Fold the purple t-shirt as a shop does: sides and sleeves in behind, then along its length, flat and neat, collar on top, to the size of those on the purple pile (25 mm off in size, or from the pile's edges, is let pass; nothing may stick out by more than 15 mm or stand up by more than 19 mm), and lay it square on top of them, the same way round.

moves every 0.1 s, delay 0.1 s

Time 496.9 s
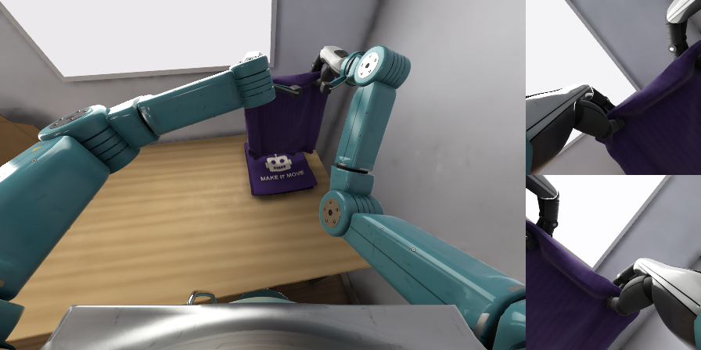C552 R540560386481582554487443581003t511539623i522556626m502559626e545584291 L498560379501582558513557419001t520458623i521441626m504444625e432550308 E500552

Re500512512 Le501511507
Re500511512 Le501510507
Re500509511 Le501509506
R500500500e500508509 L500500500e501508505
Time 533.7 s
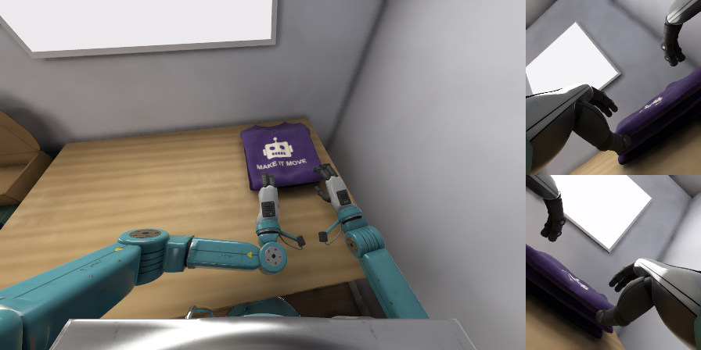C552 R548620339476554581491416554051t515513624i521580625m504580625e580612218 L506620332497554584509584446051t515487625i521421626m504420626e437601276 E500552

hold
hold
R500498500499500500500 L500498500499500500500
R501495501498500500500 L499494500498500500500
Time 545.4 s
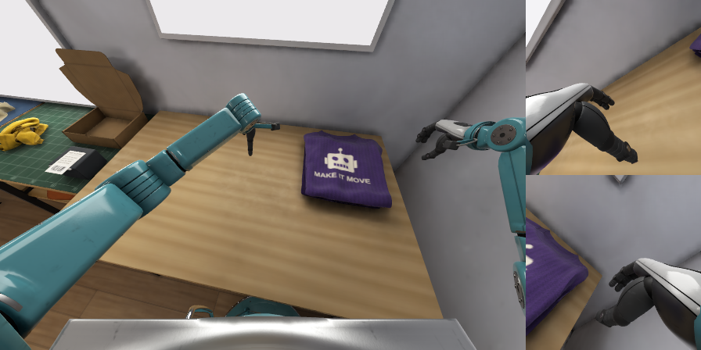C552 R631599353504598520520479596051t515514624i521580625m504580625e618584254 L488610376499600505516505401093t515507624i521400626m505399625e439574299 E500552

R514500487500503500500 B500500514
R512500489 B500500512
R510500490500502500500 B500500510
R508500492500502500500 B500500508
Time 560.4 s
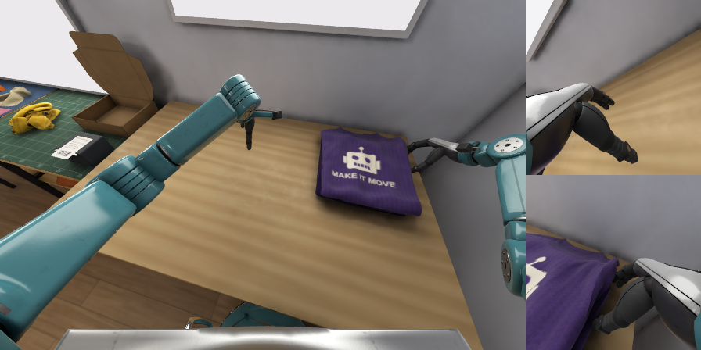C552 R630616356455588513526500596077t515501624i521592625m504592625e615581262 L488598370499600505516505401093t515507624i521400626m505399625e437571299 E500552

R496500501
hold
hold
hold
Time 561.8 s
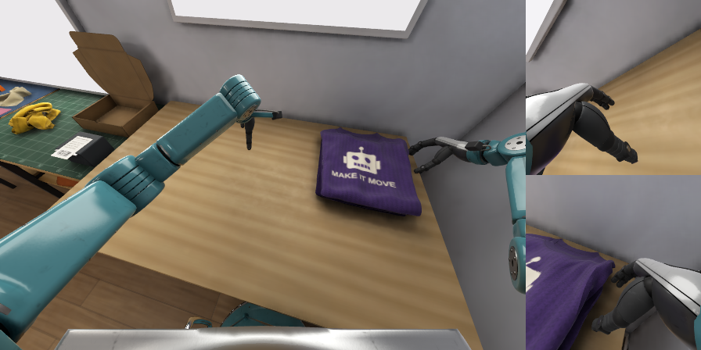C552 R634613355456589512527500596077t515501624i521592625m504592625e616579262 L488598370499600505516505401093t515507624i521400626m505399625e437571299 E500552

R500480503499500495500
R500479504499500494500
R500480503498500494500
R500484503498500495500
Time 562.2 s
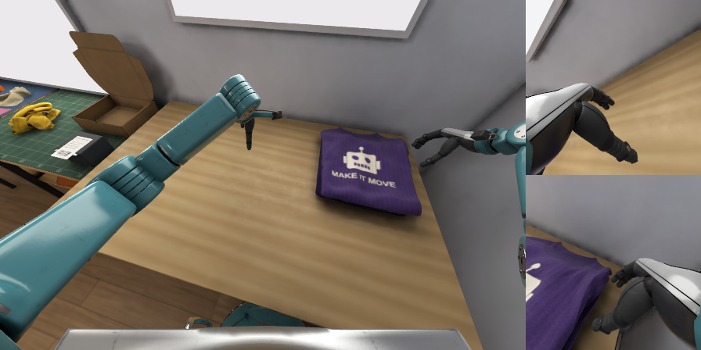C552 R634606356462592511527500596077t515501624i522593625m504592625e618576263 L488598370499600505516505401093t515507624i521400626m505399625e437571299 E500552

R500489502
R500494501500500499500
hold
hold
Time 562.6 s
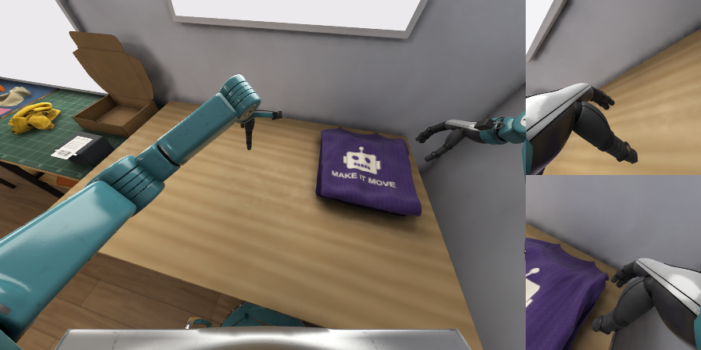C552 R634601356467594509527500596077t515501624i522593625m504592625e619574264 L488598370499600505516505401093t515507624i521400626m505399625e437571299 E500552

R495501500500499498500t500502500i500497500m500497500
R490501500501497496500t500504500m500498500
R484501501502496494500t501518500i499488501m500494500e501504493
R481501502502496493500t500504500i500496500m500496500e501504493
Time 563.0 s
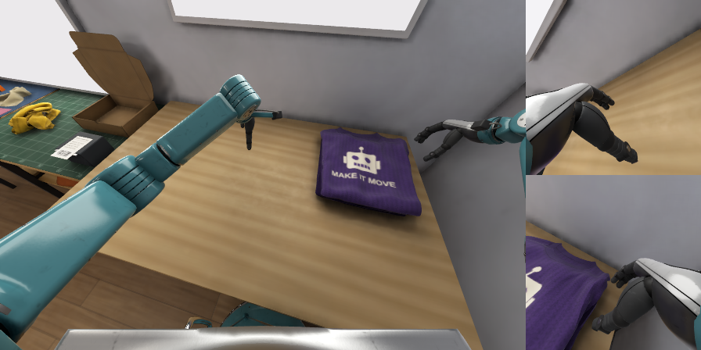C552 R632601356469595509525499597073t515502624i521591625m504591625e618575263 L488598370499600505516505401093t515507624i521400626m505399625e437571299 E500552

R482503501501497494500t500505500i500493500m500491500
R486506502501497496500t499502499m500495500
R490510502t500503500i500496500m500495500
R493513502t500503500i500496500m500496500
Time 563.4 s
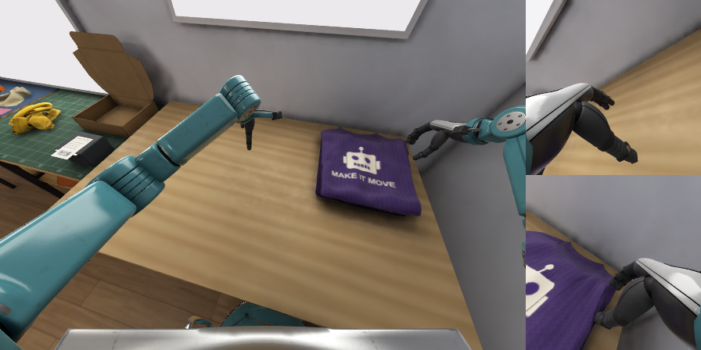C552 R626603357477597510520495598056t515511625i521582626m504583625e618577261 L488598370499600505516505401093t515507624i521400626m505399625e438571299 E500552

R496513501t501508500i500494500
R498510500t500501500i500498500
R499506500t500508499i500494499m500497499
Rt501514497i500489498m500493499
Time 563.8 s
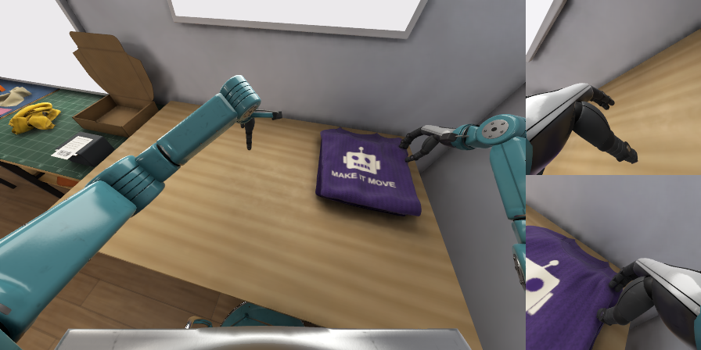C552 R624608358477597510520495598046t516517624i521577626m504579625e617579261 L488598370499600505516505401093t515507624i521400626m505399625e437571299 E500552

Rt501512498i500491498m500495499
Rt500505500i500496500m500496500
Rm500497501
Rt499497501
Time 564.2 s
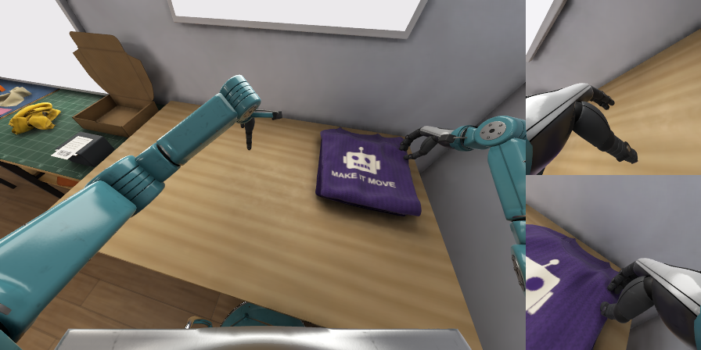C552 R624608358477597510520495598028t516528623i521568624m504573624e617579261 L488598370499600505516505401093t515507624i521400626m505399625e437571299 E500552

Rm500498500
Rm500498500
hold
R500501500t500499500
R499503500499500499500
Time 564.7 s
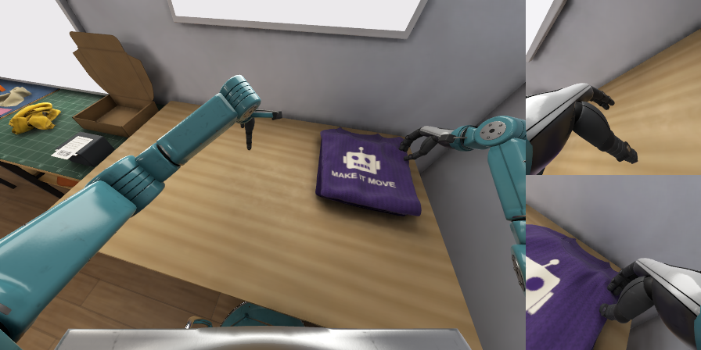C552 R624608358477597510520495598029t515525624i521569625m504570625e617579261 L488598370499600505516505401093t515507624i521400626m505399625e437571299 E500552

R499504501499500498500t500499501
R498504501500500498500
R499504500500501498500
hold
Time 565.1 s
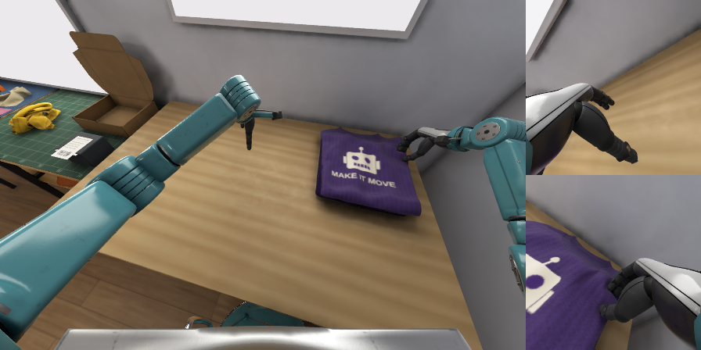C552 R623610358480597509520495598030t515524624i521569625m504570625e617580261 L488598370499600505516505401093t515507624i521400626m505399625e437571299 E500552

hold
R500501500
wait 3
R500501500
R500502500
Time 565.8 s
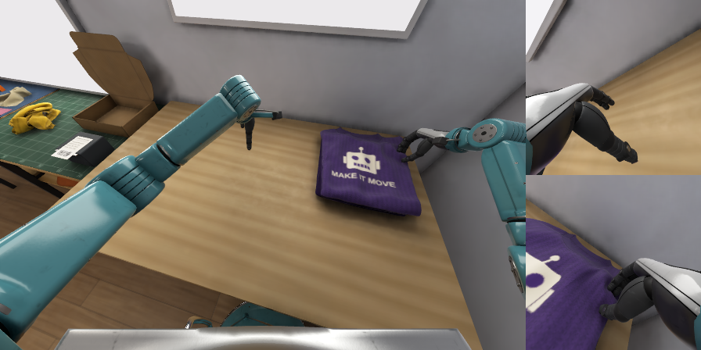C552 R623610358480598509520495598030t515524625i521568625m504570625e616580260 L488598370499600505516505401093t515507624i521400626m505399625e437571299 E500552

hold
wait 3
R500501500
R500502500
hold
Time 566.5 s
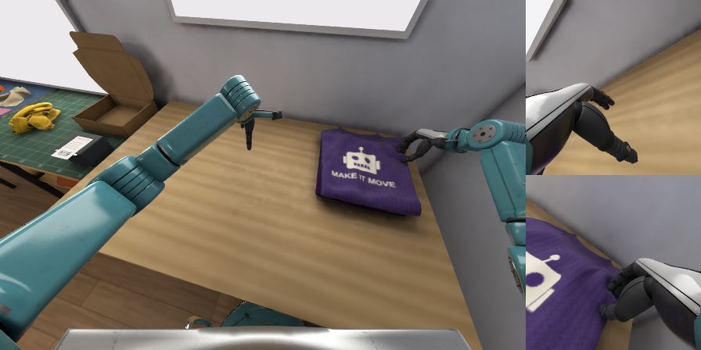C552 R623611358480598509520495598030t515524625i521568625m504570625e616580260 L488598370499600505516505401093t515507624i521400626m505399625e437571299 E500552

hold
hold
R500502501
hold
R500502500
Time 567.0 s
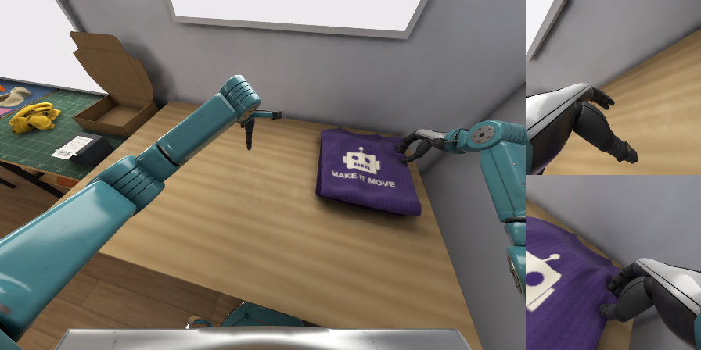C552 R623612358480598509520495598030t515524625i521568625m504570625e616580260 L488598370499600505516505401093t515507624i521400626m505399625e437571299 E500552

Ri500500501
hold
hold
Rt500501500i500499500m500499500
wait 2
R500501500i500499500m500499500
R500502500
hold
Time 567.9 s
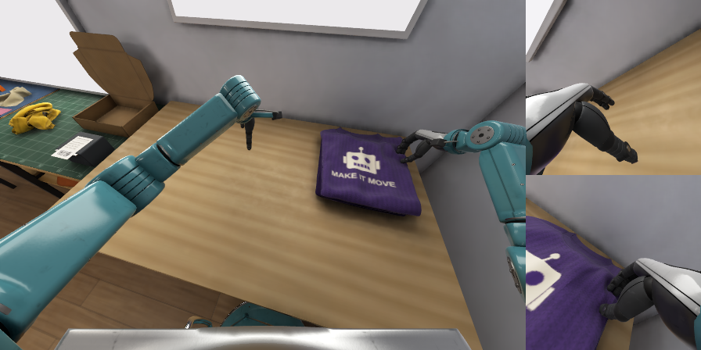C552 R623612358480598509520495598028t515525624i521567625m504569625e616581260 L488598370499600505516505401093t515507624i521400626m505399625e437571299 E500552

Rt500501500
hold
Rm500499500
Ri500499500
R500501500
R500502500
R499503500t500501500
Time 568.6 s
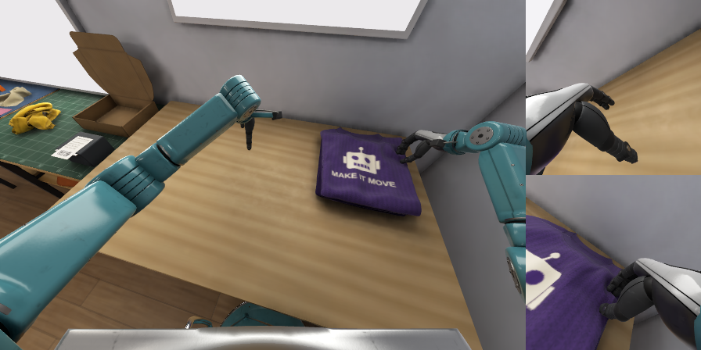C552 R623612358480598509520495598026t516526625i521566625m504567625e616581260 L488598370499600505516505401093t515507624i521400626m505399625e437571299 E500552

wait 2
R500501500m500499500
hold
Ri500499500
R500502500
R500503500
Rt500501500
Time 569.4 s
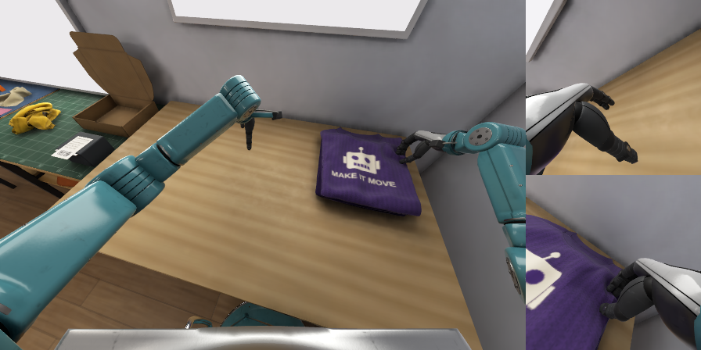C552 R623613358480598510520495598025t515526625i521566625m504567625e616581260 L488598370499600505516505401093t515507624i521400626m505399625e437571299 E500552

hold
hold
Rm500499500
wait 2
R500501500
R500500500t500498500i500503500m500503501
Rt500492500i500509500m500509501
R500500500t500487500i500514500m500513500
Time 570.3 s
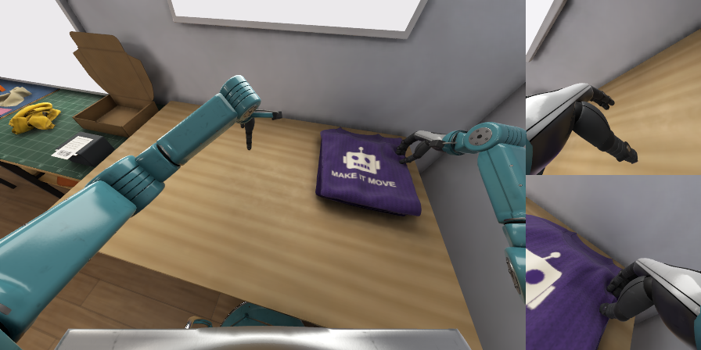C552 R623613358480598509520495598027t515526625i521567625m504568625e616581260 L488598370499600505516505401093t515507624i521400626m505399625e437571299 E500552

Rt500487500i500514500m500513500
R500499501t500489500i500511500m500510500
R500498501t500492500i500508500m500507500
R500498500m500503500
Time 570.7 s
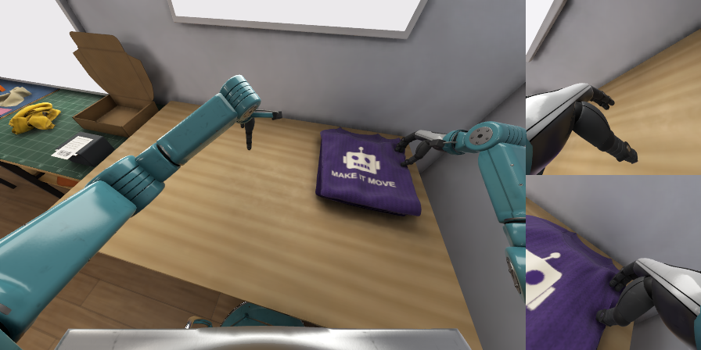C552 R623612358480598509520495598054t515513625i521581625m504582625e616581260 L488598370499600505516505401093t515507624i521400626m505399625e437571299 E500552

R500498500t500497499m500499500
Rt500502500m500499500
Rt501514499i500492500m500496500
Rt501526497i500484499m500493499
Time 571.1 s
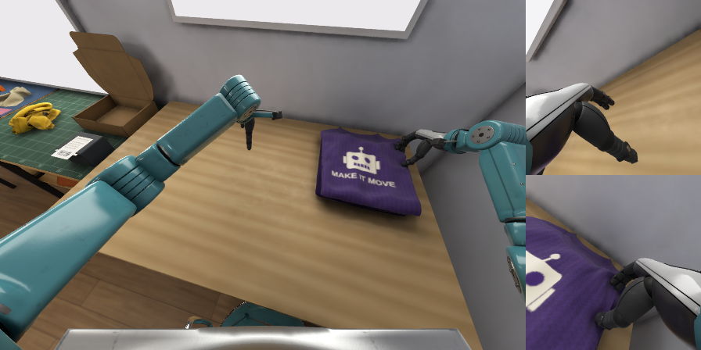C552 R623612358480598509520495598058t515511624i521584625m504583625e616581260 L488598370499600505516505401093t515507624i521400626m505399625e437571299 E500552

Rt502531493i499480497m500490498
Rt501519495m500491498
Rt500506499i500494499m500493499
R500499500t499496503i500500501m500497501
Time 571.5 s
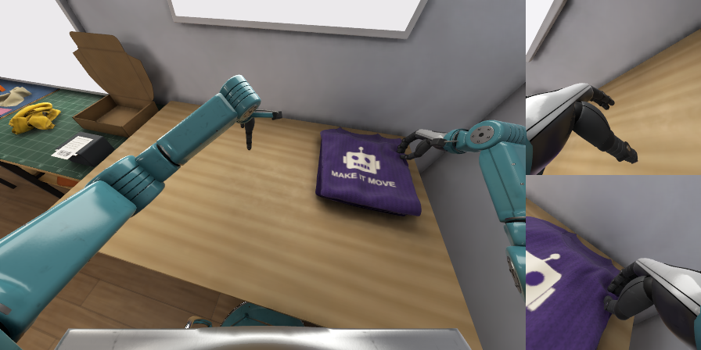C552 R623612358480598509520495598014t517540619i520565623m504572623e616581260 L488598370499600505516505401093t515507624i521400626m505399625e437571299 E500552

R500496500t499489504i501506502m500502501
R502492500500500501500t499486503i500507501m500503501
R504487500501501503500t499479502i500514501m500509501
R506485499501502504500t500480502i500514501m500511501
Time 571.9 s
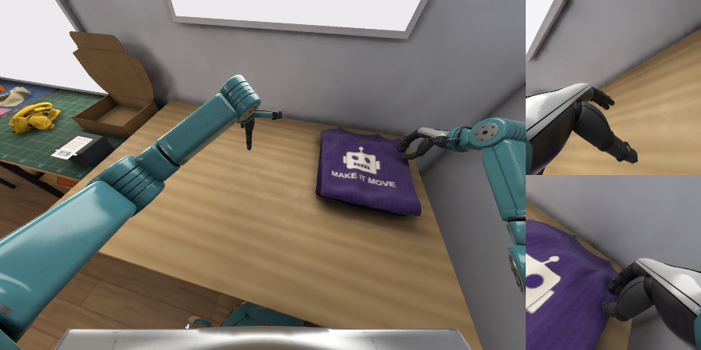C552 R624609358479597510521495598029t515528623i521570625m504573625e617580261 L488598370499600505516505401093t515507624i521400626m505399625e437571299 E500552

R509485499500502505500t500486501
R513487499499502505500
R518489498498503506500m500501500
R519492497498503506500
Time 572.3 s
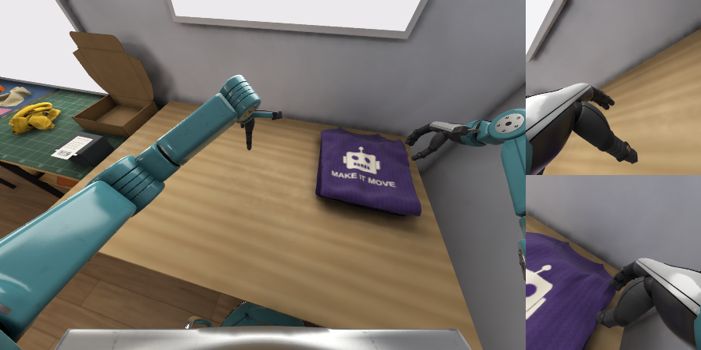C552 R628603358473596510524497597057t515511625i521583626m504583625e618577262 L488598370499600505516505401093t515507624i521400626m505399625e437571299 E500552

R516495498499502505500
R511498499499501503500
R506499499
hold
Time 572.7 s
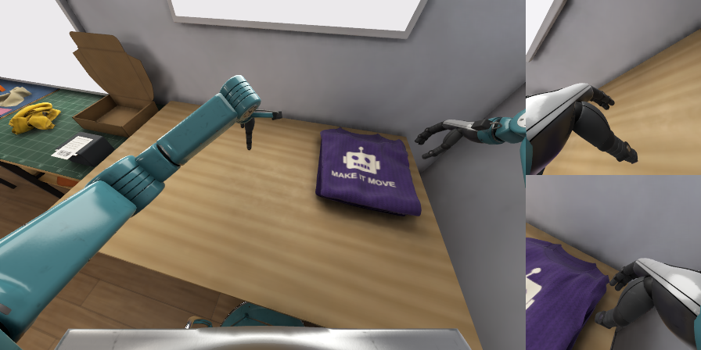C552 R634601357467594509527500596057t515511625i521583626m504583625e619574264 L488598370499600505516505401093t515507624i521400626m505399625e437571299 E500552

hold
R500500501501500500500
R501500502502499499500
R502501502503498498500
R504501503505497497500
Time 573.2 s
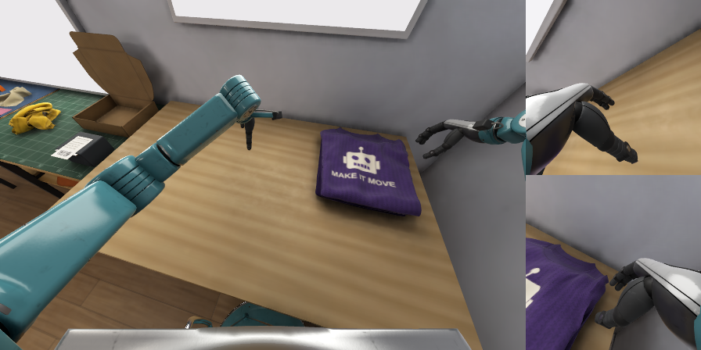C552 R634601357467594510526499597057t515511625i521583626m504583625e619573264 L488598370499600505516505401093t515507624i521400626m505399625e437571299 E500552

R505500505507496497500
R506500506508496496500
R506500506509495495500
R506500507511495495500
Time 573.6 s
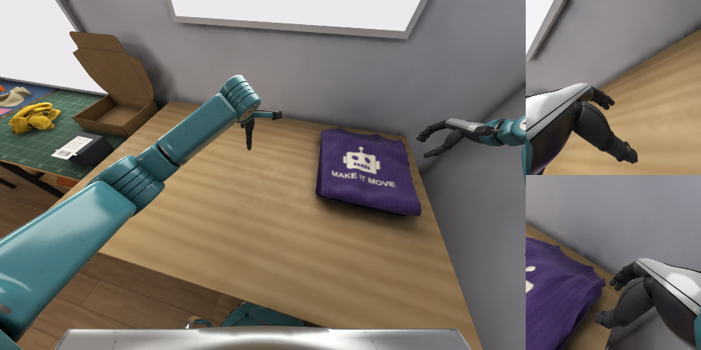C552 R636601359471594517521489597057t515511625i521583626m504583625e619574263 L488598370499600505516505401093t515507624i521400626m505399625e437571299 E500552

R506500507511494495500
R505501507511494495500
R504500508511495496500
R503501508512495496500
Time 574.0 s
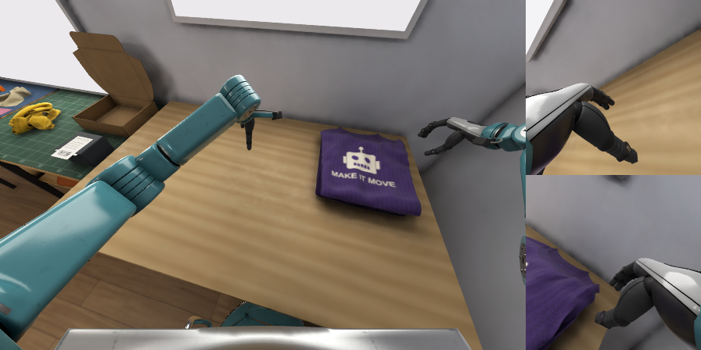C552 R639601362476593529511473596057t515511625i521583626m504583625e618576263 L488598370499600505516505401093t515507624i521400626m505399625e437571299 E500552

R502501508512495496500
R502503507511495497500
R501505507511495497500
R501506508512496497500
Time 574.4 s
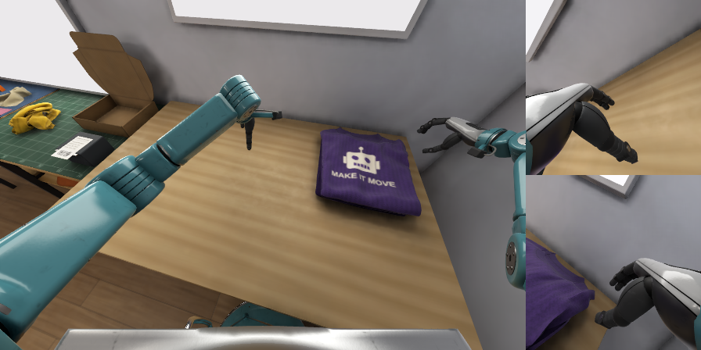C552 R640602366478588543502457590057t515511625i521583626m504583625e615579264 L488598370499600505516505401093t515507624i521400626m505399625e437571299 E500552

R499508509512496498500
R499509508512495498500
R499510508511496498500
R498509507510496498500
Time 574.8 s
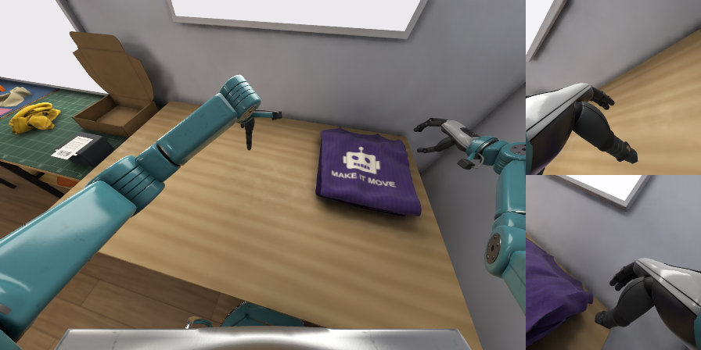C552 R640604370478580556495442581057t515511625i521583626m504583625e612580268 L488598370499600505516505401093t515507624i521400626m505399625e437571299 E500552

R498508506508497499500
R498507505506498499500
R498505503504499499500
R499503502502499500500
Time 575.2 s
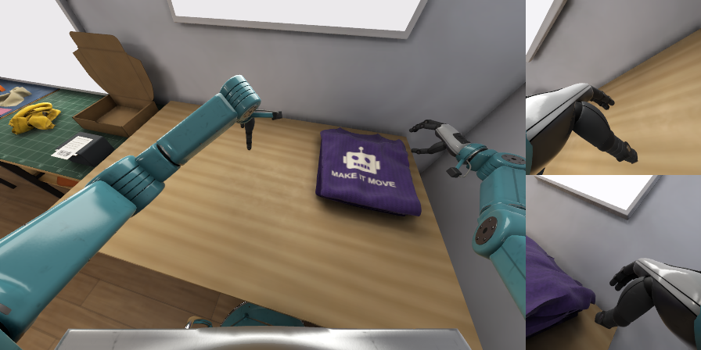C552 R639608373477573565490432573057t515511625i521583626m504583625e609577273 L488598370499600505516505401093t515507624i521400626m505399625e437571299 E500552

hold
hold
hold
hold
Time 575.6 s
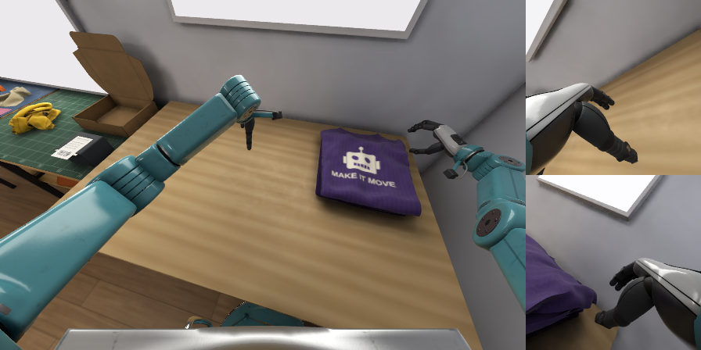C552 R639608374476571566490431571057t515511625i521583626m504583625e609575275 L488598370499600505516505401093t515507624i521400626m505399625e437571299 E500552

hold
R499499500
R498499500
R496498500
R494497500
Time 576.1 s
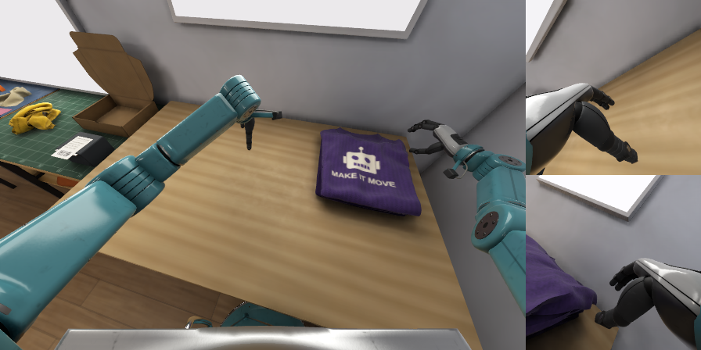C552 R638608374476572566490431572057t515511625i521583626m504583625e609576275 L488598370499600505516505401093t515507624i521400626m505399625e437571299 E500552

R491497501
R490498501
R490499502501500500500
R491500503
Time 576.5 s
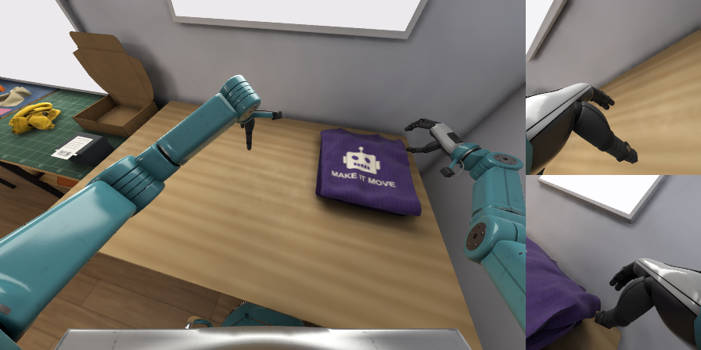C552 R635607374476572566489431572057t515511625i521583626m504583625e608581272 L488598370499600505516505401093t515507624i521400626m505399625e437571299 E500552

R491500504
R491500505
R491500506
R492501507
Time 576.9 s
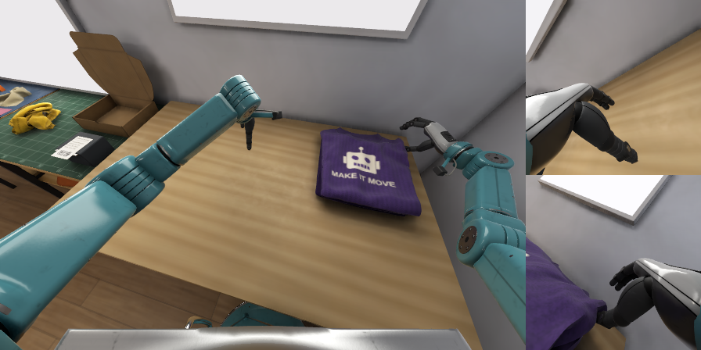C552 R631607376476571566490430571057t515511625i521583626m504583625e606584271 L488598370499600505516505401093t515507624i521400626m505399625e437571299 E500552

R493501507
R493501506
R495501505
R497501503
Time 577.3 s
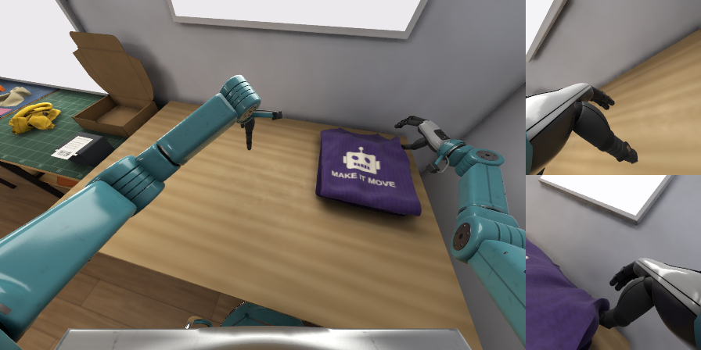C552 R628607379476571566490430571057t515511625i521583626m504583625e604584273 L488598370499600505516505401093t515507624i521400626m505399625e437571299 E500552

hold
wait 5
R500501500
hold
R500501500
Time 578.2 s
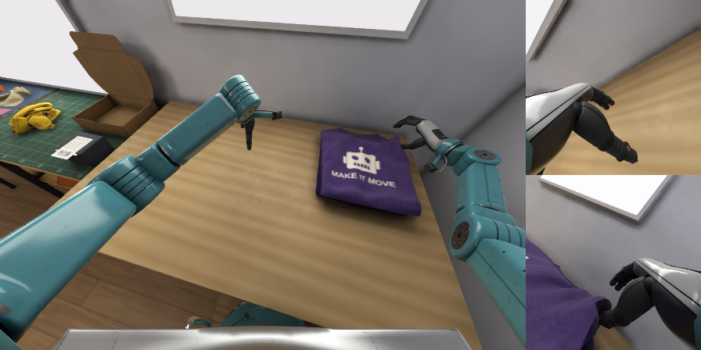C552 R627608379476571566490430571057t515511625i521583626m504583625e604583274 L488598370499600505516505401093t515507624i521400626m505399625e437571299 E500552

hold
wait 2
R500501501
R500502501
hold
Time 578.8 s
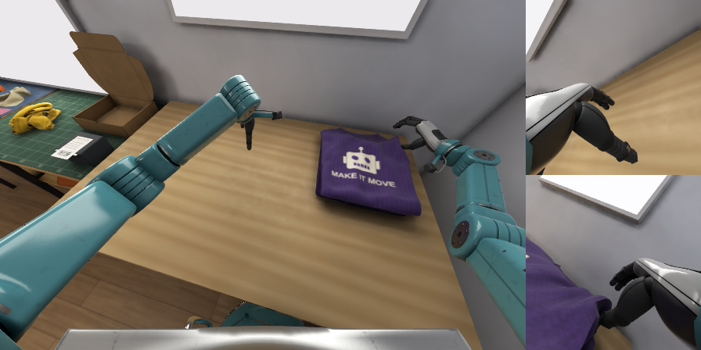C552 R627608379476571566490430571057t515511625i521583626m504583625e604583274 L488598370499600505516505401093t515507624i521400626m505399625e437571299 E500552

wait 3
R500501500
R500502500
hold
hold
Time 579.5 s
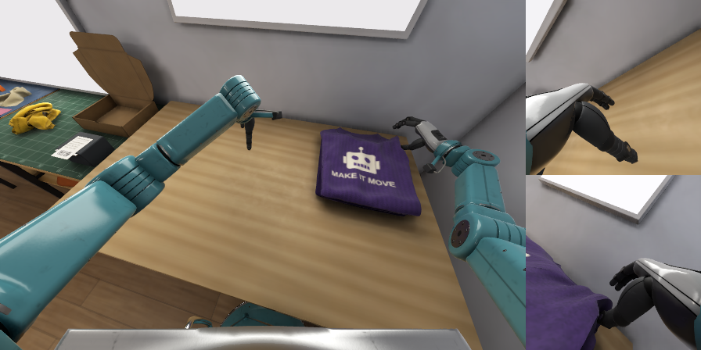C552 R627609379476571566490430571057t515511625i521583626m504583625e603583274 L488598370499600505516505401093t515507624i521400626m505399625e437571299 E500552

Rt500500499
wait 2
R500499499t500499500
R501497499
R503495498
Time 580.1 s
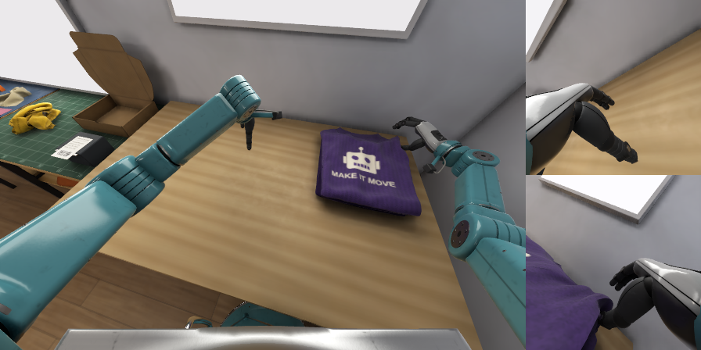C552 R627608379476571566490430571057t515511624i521583626m504583625e603583274 L488598370499600505516505401093t515507624i521400626m505399625e437571299 E500552

R505494497
R508496495
R511498493
R512499491
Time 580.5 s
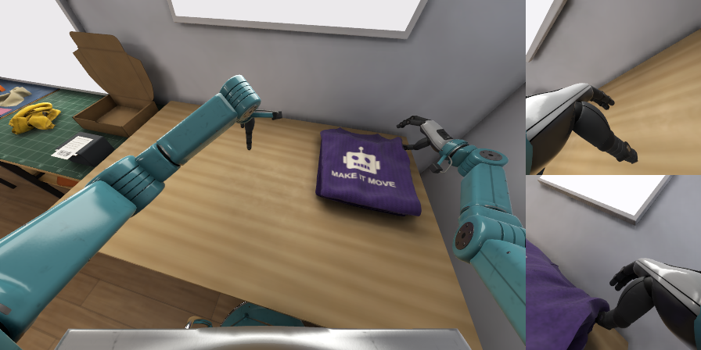C552 R630606377476571566490430571057t515510624i521583626m504583625e605583273 L488598370499600505516505401093t515507624i521400626m505399625e437571299 E500552

R512499491
R512499491
R511498492499500500500
R510497493499501500500
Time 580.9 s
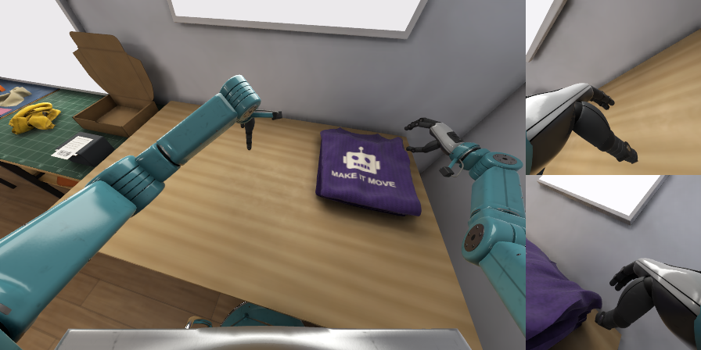C552 R635606374476571566490430571057t515510624i521583626m504583625e607582271 L488598370499600505516505401093t515507624i521400626m505399625e437571299 E500552

R509497494499501500500
R507497495499501500500
R504498497
hold
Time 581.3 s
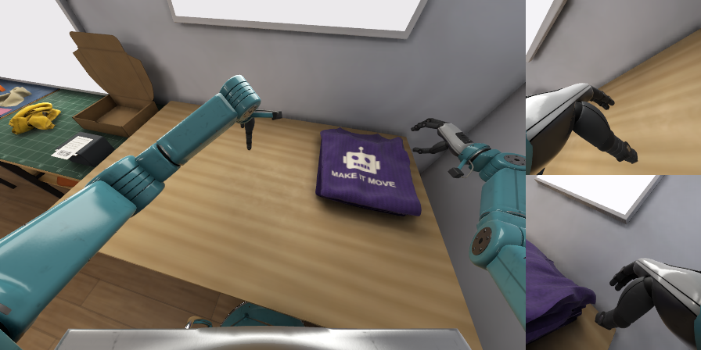C552 R638605371477572565491432572057t515510624i521583626m504583625e609581270 L488598370499600505516505401093t515507624i521400626m505399625e437571299 E500552

hold
hold
R500499499499501500500
R500498499498501499500
R500496499497502499500
